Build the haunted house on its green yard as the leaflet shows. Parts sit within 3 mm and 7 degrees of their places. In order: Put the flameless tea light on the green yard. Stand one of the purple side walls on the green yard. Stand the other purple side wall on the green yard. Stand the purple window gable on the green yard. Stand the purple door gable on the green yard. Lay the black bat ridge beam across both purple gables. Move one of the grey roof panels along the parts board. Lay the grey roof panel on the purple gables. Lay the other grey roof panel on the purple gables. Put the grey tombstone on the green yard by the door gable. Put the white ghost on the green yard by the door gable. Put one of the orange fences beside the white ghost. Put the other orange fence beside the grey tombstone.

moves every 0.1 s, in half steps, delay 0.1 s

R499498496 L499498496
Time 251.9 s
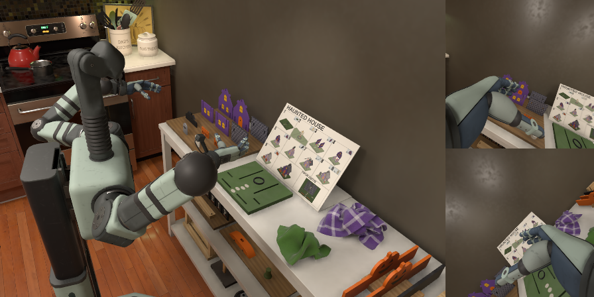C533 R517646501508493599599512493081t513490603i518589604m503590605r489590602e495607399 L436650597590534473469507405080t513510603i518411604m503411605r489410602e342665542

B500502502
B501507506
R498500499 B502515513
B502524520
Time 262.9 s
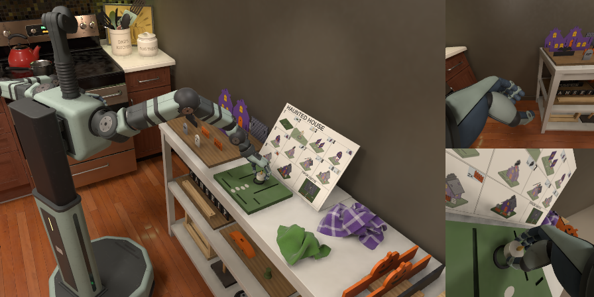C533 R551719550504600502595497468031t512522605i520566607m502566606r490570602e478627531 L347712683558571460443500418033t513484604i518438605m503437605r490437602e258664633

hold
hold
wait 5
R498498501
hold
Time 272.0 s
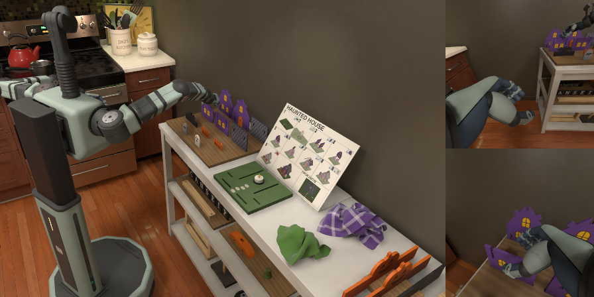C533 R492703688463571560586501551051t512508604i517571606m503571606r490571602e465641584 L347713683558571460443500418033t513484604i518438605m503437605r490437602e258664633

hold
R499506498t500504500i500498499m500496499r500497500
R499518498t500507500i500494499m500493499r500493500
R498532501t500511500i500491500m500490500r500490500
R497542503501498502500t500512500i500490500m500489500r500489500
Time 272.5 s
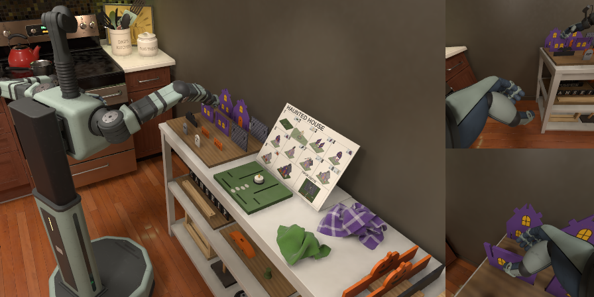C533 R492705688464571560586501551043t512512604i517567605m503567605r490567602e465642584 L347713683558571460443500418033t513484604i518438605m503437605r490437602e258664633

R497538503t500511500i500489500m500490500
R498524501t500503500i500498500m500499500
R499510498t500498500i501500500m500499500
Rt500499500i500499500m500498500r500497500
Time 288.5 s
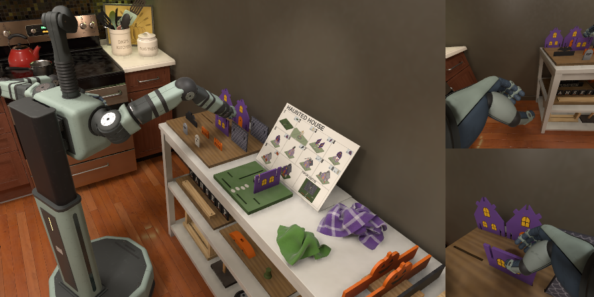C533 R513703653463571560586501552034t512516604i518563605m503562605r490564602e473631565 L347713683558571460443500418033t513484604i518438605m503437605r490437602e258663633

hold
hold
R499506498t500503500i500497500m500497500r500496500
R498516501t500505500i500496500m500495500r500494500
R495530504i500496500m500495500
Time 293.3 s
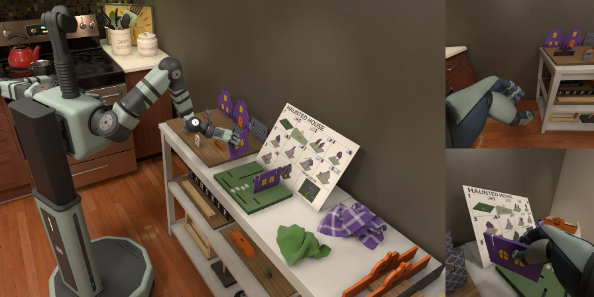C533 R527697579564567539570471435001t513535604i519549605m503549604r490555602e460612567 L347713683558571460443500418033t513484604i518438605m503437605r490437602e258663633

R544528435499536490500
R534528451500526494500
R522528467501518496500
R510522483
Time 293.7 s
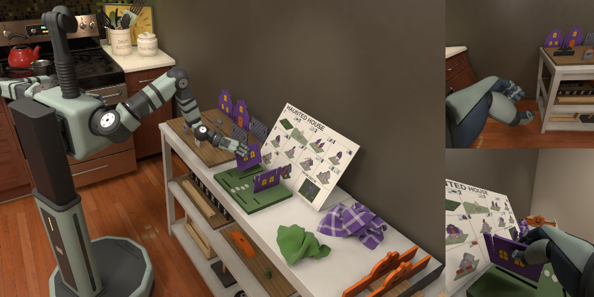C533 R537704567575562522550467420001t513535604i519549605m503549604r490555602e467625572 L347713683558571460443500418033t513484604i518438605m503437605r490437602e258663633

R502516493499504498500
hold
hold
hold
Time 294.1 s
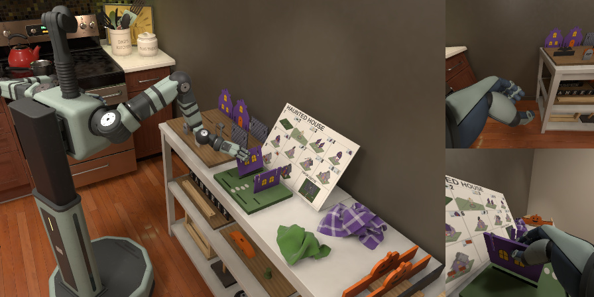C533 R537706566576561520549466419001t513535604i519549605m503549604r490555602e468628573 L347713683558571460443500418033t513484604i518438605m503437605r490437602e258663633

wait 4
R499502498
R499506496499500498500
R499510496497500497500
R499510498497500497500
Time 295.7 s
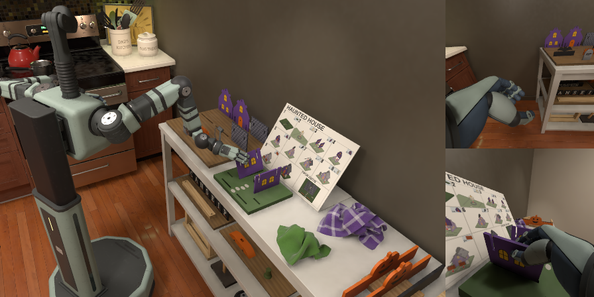C533 R537710566578559519548463420001t513535604i519549605m503549604r490555602e468634577 L347713683558571460443500418033t513484604i518438605m503437605r490437602e258663633

R498500499503500503500
R500500494508500506500
R502498487512500507500
R504498484515500508500
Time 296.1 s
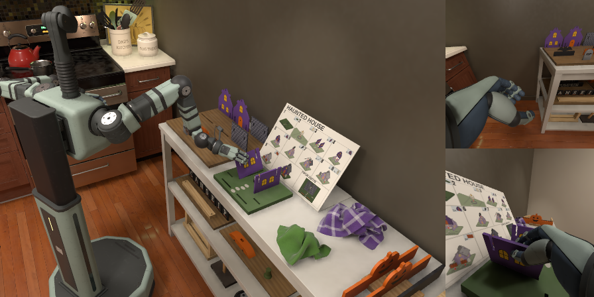C533 R536710567577560520548466419001t513536604i519549605m503550604r490555602e468633576 L347713683558571460443500418033t513484604i518438605m503437605r490437602e258663633

R506496484515500508500
R506498484513500509500
R504498486513500509500
R504498486513500509500
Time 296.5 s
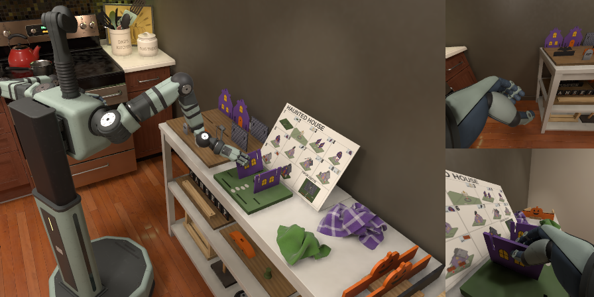C533 R537710564573563526550477416001t513536604i519549605m503549604r490555602e470627569 L347713683558571460443500418033t513484604i518438605m503437605r490437602e258663633

R504498486515500508500
R504498486515500508500
R504498486511500509500
R507498490507500510500
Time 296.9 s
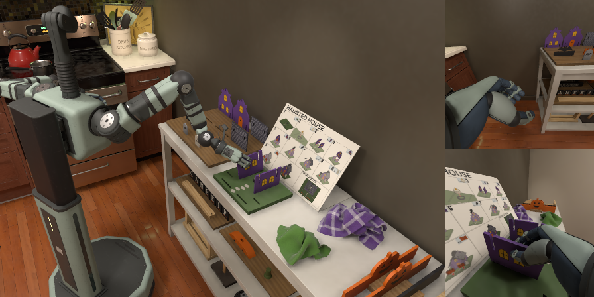C533 R538710562570564533551488415001t513536604i519549605m503549604r490555602e471622560 L347713683558571460443500418033t513484604i518438605m503437605r490437602e258663633

R509500493503500512500
R509504495501500510500
R508506498500500508500
R506508498
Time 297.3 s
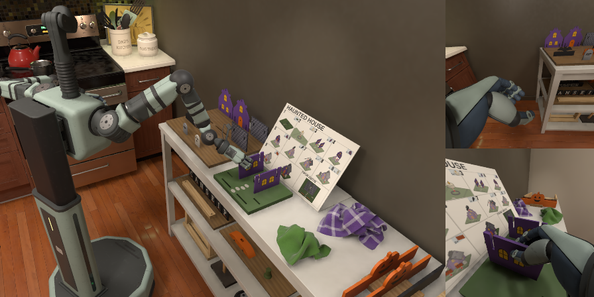C533 R540710561565568535551495414001t513536604i519549605m503549604r490555602e471620555 L347713683558571460443500418033t513484604i518438605m503437605r490437602e258663633

R504508499501500502500
R501508498
R499504498
hold
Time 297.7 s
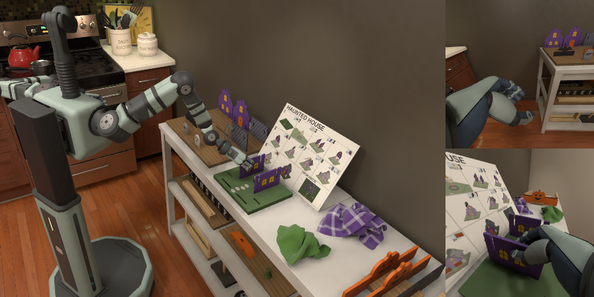C533 R541712561563569535551496414001t513536604i519549605m503549604r490555602e472620554 L347713683558571460443500418033t513484604i518438605m503437605r490437602e258663633

hold
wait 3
Rt499502499i499495498m500496498 L496494509500498500500
Rt500501500i500499500m500499500 L490486524500496500500
Rt500500499i500501500m500501500r500501500 L479476543500492500500
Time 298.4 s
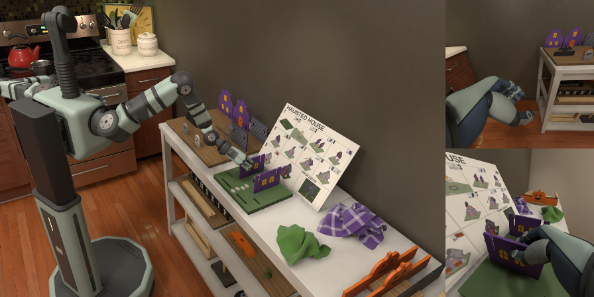C533 R541712561563569535551496414001t513535604i519549605m503549604r490555602e472621554 L347712684558571460443500418033t513484604i518438605m503437605r490437602e258663633

Rt500501499 L470470563500486500500
Rt500500499i500502500m500502500r500502500 L466464576500484500500
Rr500502500 L464460583500484500500
Rt500496500i500504500m500505500r500505500 L465460581500484500500
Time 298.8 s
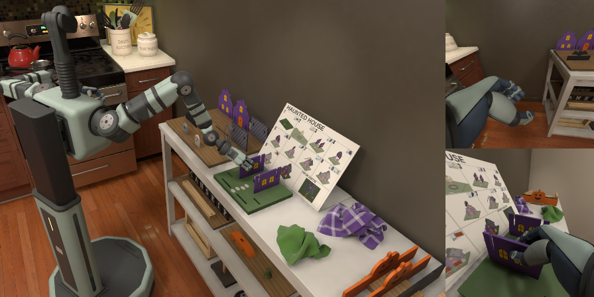C533 R541712561563570535551496414005t513534604i519551605m503551604r490556602e472621554 L341707696561571465450500413033t513484604i518438605m503437605r490437602e260662636

Rt500489500i500508500m500508500r500507500 L469466571500486500500
R499492496t499485501i499511500m500512501r500509500 L476474553500488500500
R496480495t499486500i499510500m500510501r500508500 L484482532
R494464493t500491500i499506500r500504500 L493490512502496499500
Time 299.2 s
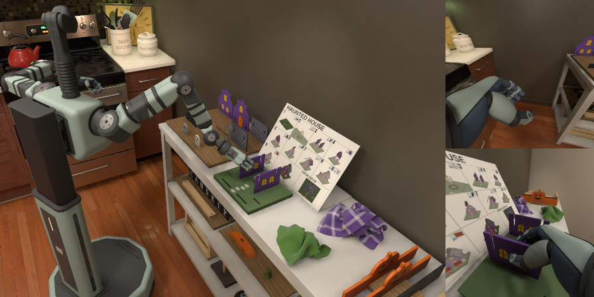C533 R541712561563569535551496414020t513525604i519558605m503558604r490563603e472620554 L334700712565570471459499409033t513484604i518438605m503437605r490437602e264660642

R490452495500498500500i500501500m501502500r500501500
R486446496500490500500m501499500r500498500
R484446494500482500500
R476456496500472500500r500497500
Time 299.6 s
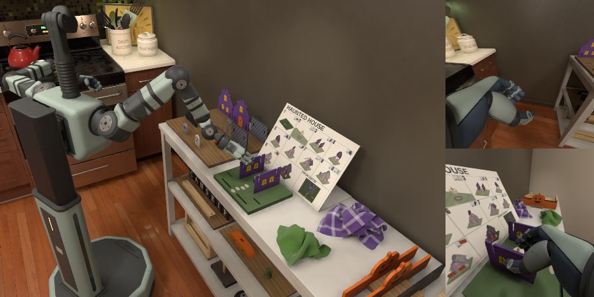C533 R539703560562570537554496416034t513517604i518563605m503564605r490566603e468613550 L333699714565570472461500408033t513484604i518438605m503437605r490437602e264659642

R471468502500464500500
R467484507501458502500e471468448
R462494511501456502500e470472467
R458498514499456502500e476480480
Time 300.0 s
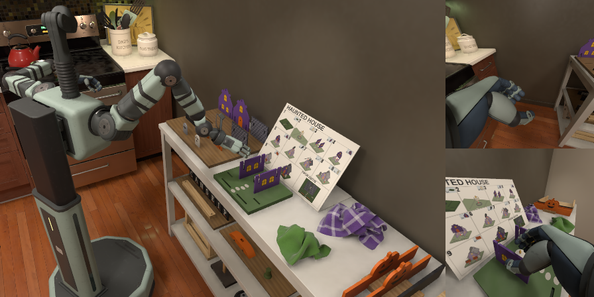C533 R532696562551570551573497431034t513516604i518562605m504563605r490564603e461604537 L333699714565571472461500408033t513484604i518438605m503437605r490437602e264659642

R457502517499456502500e484488482
R459502518501454502500e494496485
R459502518501454502500e502502487
R459502518501456502500e509508493
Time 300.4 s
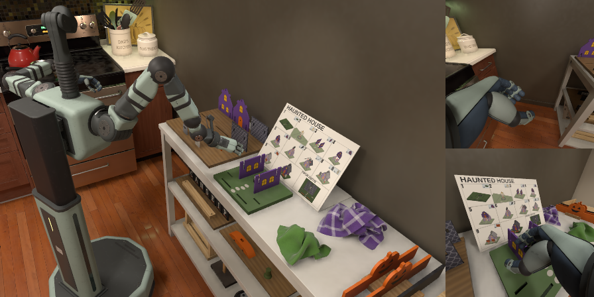C533 R523696566531571563591498458034t513516604i518562605m504563605r490564603e458601533 L333699714565571472461500408033t513484604i518438605m503437605r490437602e264660642

R457504518501454502500e515512500
R457504518500454500500e517516508
R459502518502454499500e519518515
R460502520502456501500e521518523
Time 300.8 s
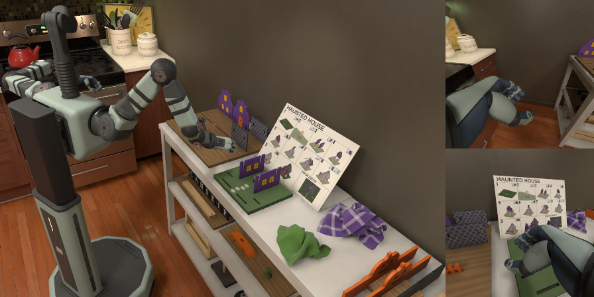C533 R513697570508571569599499489034t513516604i518562605m504563605r490564603e460602533 L333699714565571472461500408033t513484604i518438605m503437605r490437602e264659642

R458502520501456502500e520518526
R457504518501456502500e518516512
R457504517501456502500
R461502515501458502500
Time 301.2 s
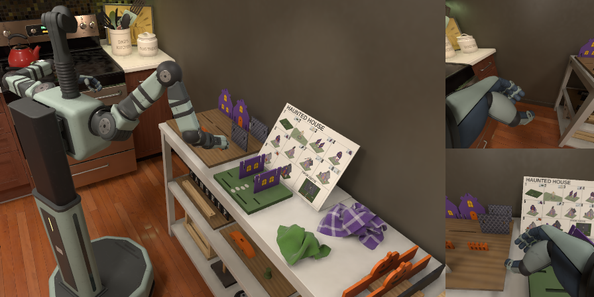C533 R504698575485571569598500522034t513516604i518562605m504563605r490564603e464606538 L333699714565571472461500408033t513484604i518438605m503437605r490437602e264660642

R465502514501462502500
R474502510501472502500
R483500507500484500500
R492500502500492500500
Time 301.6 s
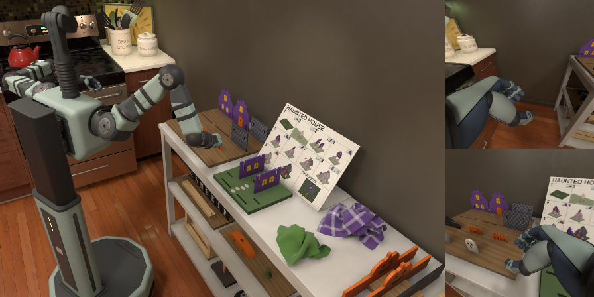C533 R496698578466571562588501547034t513516604i518562605m504563605r490564603e465608536 L333699714565571472461500408033t513484604i518438605m503437605r490437602e264660642

hold
hold
hold
B501499497
B503498490
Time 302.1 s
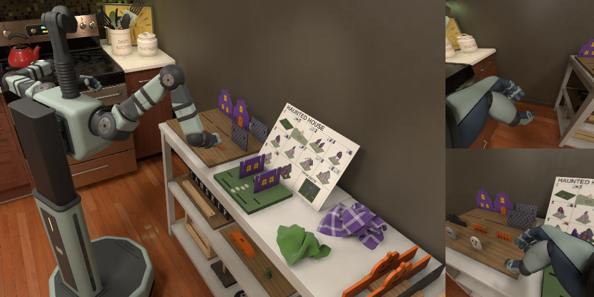C533 R495698578464571561587501550034t513516604i518562605m504563605r490564603e466608536 L333699714565571472461500408033t513484604i518438605m503437605r490437602e264660642

B506496479
B509495468
B512492457
B515490448
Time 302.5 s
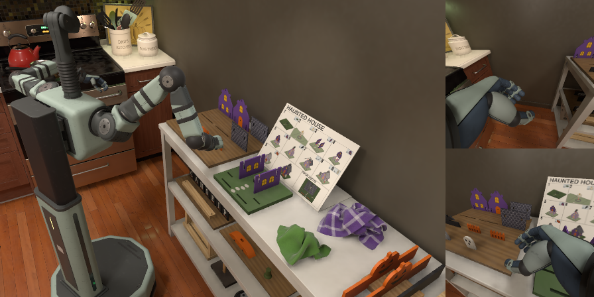C533 R498698571468571563589501545034t513516604i518562605m504563605r490564603e467608531 L344699716564570469456500410033t513484604i518438605m503437605r490437602e272659649

B518489440
B520488432
B521486426
B521485422
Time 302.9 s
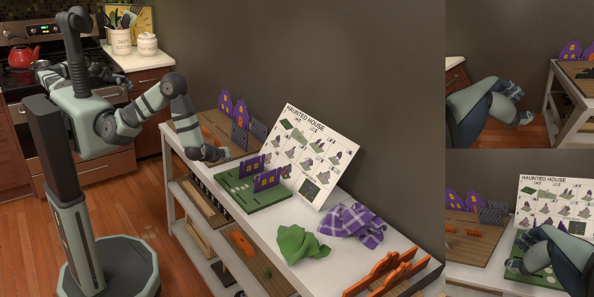C533 R507698550479571567596501529034t513516604i518562605m504563605r490564603e470608516 L381699719557571458441500419033t513484604i518438605m503437605r490437602e297659665

B522485421
B523484419
B523484420
B522485423
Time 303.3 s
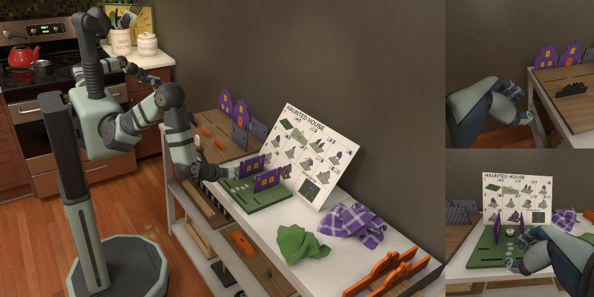C533 R513698518495571571600501505034t513516604i518562605m504563605r490564603e469608494 L430699712546571446424500435033t513484604i518438605m503437605r490437602e336660679

B520486427
R496498499 B519487432
B517489440
B515491447
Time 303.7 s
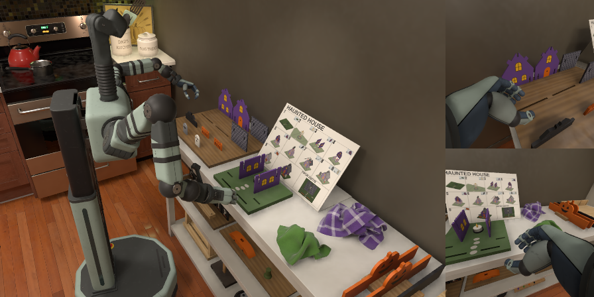C533 R512698485512571570598501481034t513516604i518562605m504563605r490564603e462608471 L477699693531571437410500455033t513484604i518438605m503437605r490437602e382660684

B512492456
B509494467
L496498501 B507496478
B504498489
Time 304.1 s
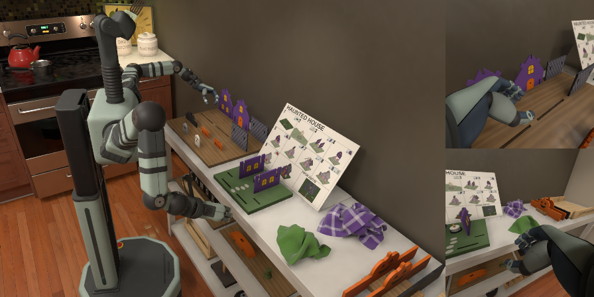C533 R508698470520571568596501471034t513516604i518562605m504563605r490564603e458608463 L497699681524571434406500466033t513484604i518438605m503437605r490437602e397660683

hold
hold
hold
hold
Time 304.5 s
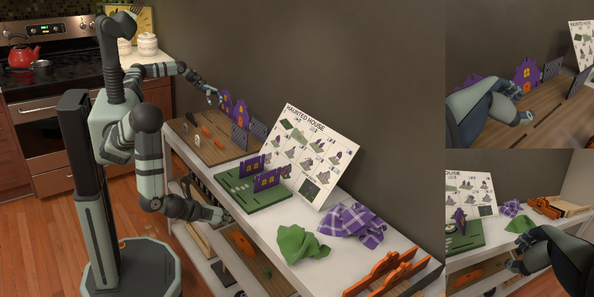C533 R507698468521571567595501469034t513516604i518562605m504563605r490564603e457608462 L501699679523571433405500467033t513484604i518438605m503437605r490437602e401660682

hold
L506488505500498500500
L512474513500496500500
L524452524500494500500
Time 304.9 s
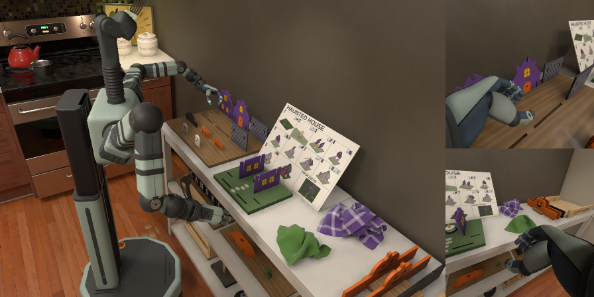C533 R507698468521571567595501469034t513516604i518562605m504563605r490564603e457608462 L501698679523571433406500467033t513484604i518438605m503437605r490437602e401659682

L533436534500492500500
L535430548500490500500
L533430563500488500500
L526442576500486500500
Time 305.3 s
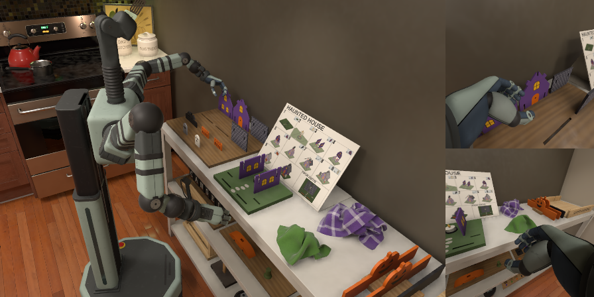C533 R507698468521571567595501469034t513516604i518562605m504563605r490564603e457608462 L508687687527570434408500462033t513484604i518438605m503437605r490437602e410655683

L519460582502486499500
L513492575502488499500
L510520564500488500500
L506542544500490500500
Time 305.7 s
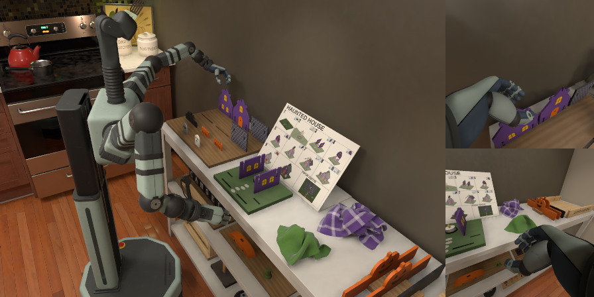C533 R507698468521571567595501469034t513516604i518562605m504563605r490564603e457608462 L513679704533570437412500453033t513484604i518438605m503437605r490437602e423648680

L503550524500494500500
L498540509500496500500
L499522502
L498508499
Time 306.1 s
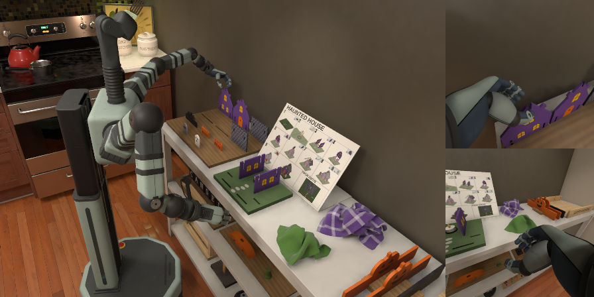C533 R507698468521571567595501469034t513516604i518562605m504563605r490564603e457608462 L514688711536570439414499449033t513484604i518438605m503437605r490437602e426651680

hold
hold
hold
hold
L497506497t500497500i500503500m500503500r500504500
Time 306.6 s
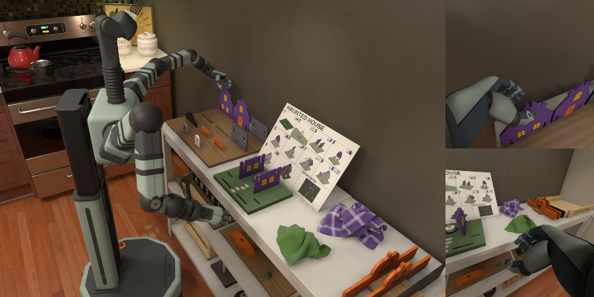C533 R507698468521571567595501469034t513516604i518562605m504563605r490564603e457608462 L514689711536570439414499448033t513484604i518438605m503437605r490437602e426651680

L498514494t500495500i500505500m500505500r500505500
L500526494r500505500
L500534492t500496500i500505500m500505500r500505500
L498532492t500497500m500504500
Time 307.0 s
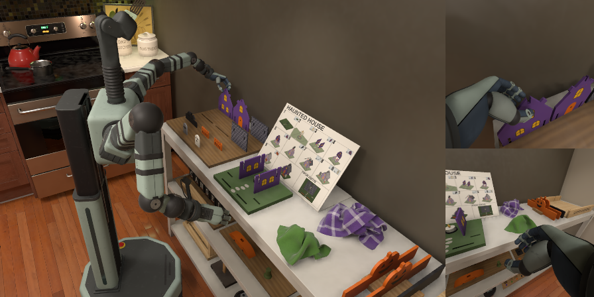C533 R507698468521571567595501469034t513516604i518562605m504563605r490564603e457608462 L514695710536571439414499448024t513479604i518443605m503442605r490442602e424654681

L498520494501498498500t500499500i500501500m500501500
L499508496t501492498i500505499m500502499
L497502497500500500500t500499500i500501500m500501500
Lt500496499i500503499
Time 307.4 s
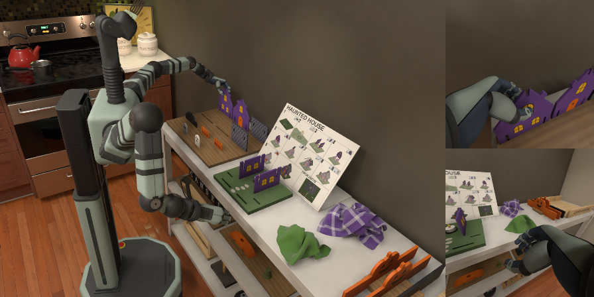C533 R507698468521571567595501469034t513516604i518562605m504563605r490564603e457608462 L514698710537571440415500448017t513475604i518446605m504445605r490445602e422655681

Lt500491498i500505499m500503500
Lt500496501i500504500m500504501
Lt501493501i500505500m500507499
Lt501493500i500505499m500507498
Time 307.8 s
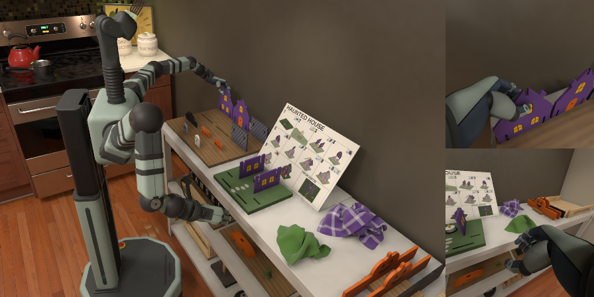C533 R507698468521571567595501469034t513516604i518562605m504563605r490564603e457608462 L514698709537570439415500448007t513469604i518451605m504449605r490445602e423655681

Li500507498m500508496
Lt501490497i500507497m500508496
Lt501486496i500508498m500508496
Lt501483494i500508497m501508495
Lt501482493
Lt501481492i499508496
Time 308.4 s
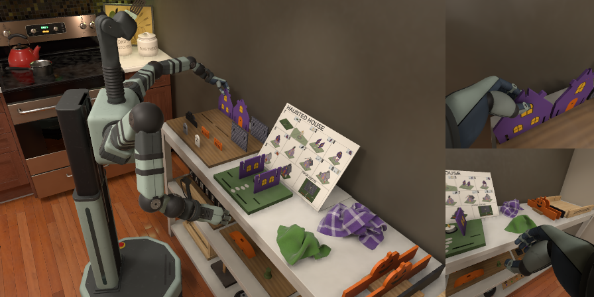C533 R507698468521571567595501469034t513516604i518562605m504563605r490564603e457608462 L514698709537570439414500448001t514467605i519453605m504453603r490445602e423655681

hold
hold
L498492499
L498486499
L496476493
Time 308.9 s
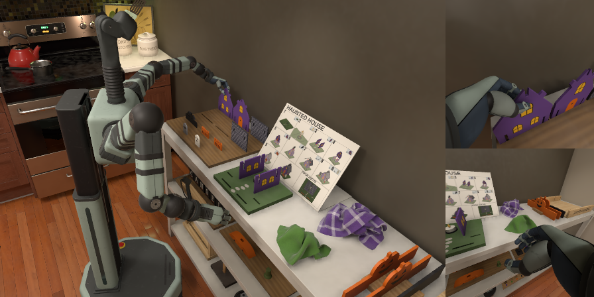C533 R507698468521571567595501469034t513516604i518562605m504563605r490564603e457608462 L514697709537570439414500448001t514466604i518453604m504453603r490445602e423655681

L493466483
L485458463
L478456438
L468460411
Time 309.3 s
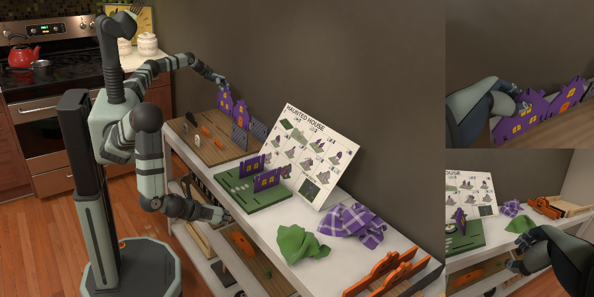C533 R507698468521571567595501469034t513516604i518562605m504563605r490564603e457608462 L512690704537570439415500448001t514466604i518453604m504453603r490445602e419654682

L461466393
L459470385
L462472382
L475470382
